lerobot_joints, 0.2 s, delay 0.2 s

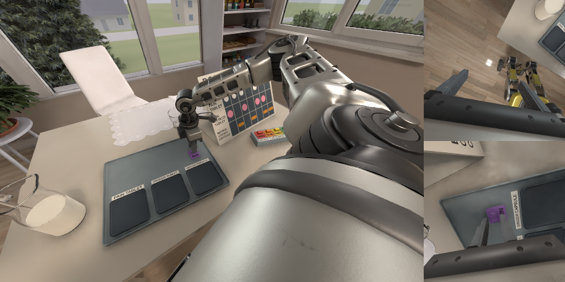R joints 97 60 -120 106 -92 66 -24, 411 -295 799, 0 1 -100, -93 36 1, 26. L joints 35 127 -3 129 136 -96 29, 221 337 1108, 0 0 -100, 0 -100 0, 110. Torso joints 359. Base. Head -48 46. Camera 94 -60 1234, 47 -52 -72, -74 -67 0
{"right_j1.pos": 97.5, "right_j2.pos": 60.2, "right_j3.pos": -120.1, "right_j4.pos": 106.1, "right_j5.pos": -92.3, "right_j6.pos": 66.0, "right_j7.pos": -23.5, "right_grip.pos": 23, "left_j1.pos": 35.0, "left_j2.pos": 126.7, "left_j3.pos": -3.1, "left_j4.pos": 128.8, "left_j5.pos": 136.2, "left_j6.pos": -96.4, "left_j7.pos": 28.6, "left_grip.pos": 100, "t1.pos": 359.3, "forward.pos": 0.0, "left.pos": 0.0, "turn_left.pos": 0.0, "pan.pos": -48.1, "tilt.pos": 45.8}

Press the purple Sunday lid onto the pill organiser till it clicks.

{"right_j1.pos": 96.9, "right_j2.pos": 60.2, "right_j3.pos": -120.2, "right_j4.pos": 106.1, "right_j5.pos": -93.2, "right_j6.pos": 65.4, "right_j7.pos": -23.3, "right_grip.pos": 23, "left_j1.pos": 35.0, "left_j2.pos": 126.7, "left_j3.pos": -3.1, "left_j4.pos": 128.7, "left_j5.pos": 136.2, "left_j6.pos": -96.4, "left_j7.pos": 28.6, "left_grip.pos": 100, "t1.pos": 359.2, "forward.pos": 0.1, "left.pos": 0.0, "turn_left.pos": 0.0, "pan.pos": -48.0, "tilt.pos": 45.8}
